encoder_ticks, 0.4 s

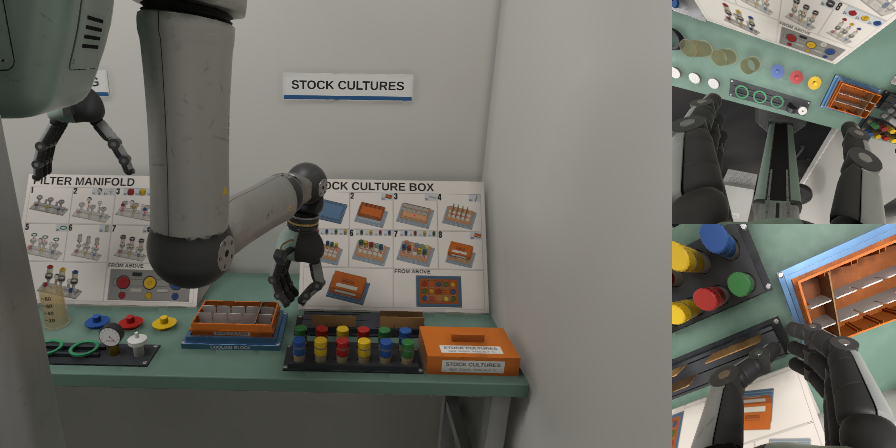R joints -4 -7 27 101 12 -95 -101, 400 -367 81, 4 9 -100, 49 87 10, 7, tips 0 -13 145, 23 11 146, 0 11 147, -23 12 146. L joints 100 12 -106 99 -75 7 -94, 485 13 334, 0 0 -100, 0 -100 0, 126, tips 0 76 145, 23 -74 147, 0 -74 147, -23 -74 147. Torso joints 931. Base. Camera -487 -269 529, 93 -18 -32, -19 -98 1
2007,1969,2353,3197,2190,970,904,7,0,-13,145,23,11,146,0,11,147,-23,12,146,3181,2188,842,3169,1196,2129,977,126,0,76,145,23,-74,147,0,-74,147,-23,-74,147,931,0,0,2048

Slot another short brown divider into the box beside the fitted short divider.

2036,2020,2403,3151,2296,981,1069,7,0,-13,144,23,11,146,0,11,147,-23,11,146,3181,2188,842,3169,1196,2129,977,126,0,76,145,23,-74,147,0,-74,147,-23,-74,147,931,0,0,2048
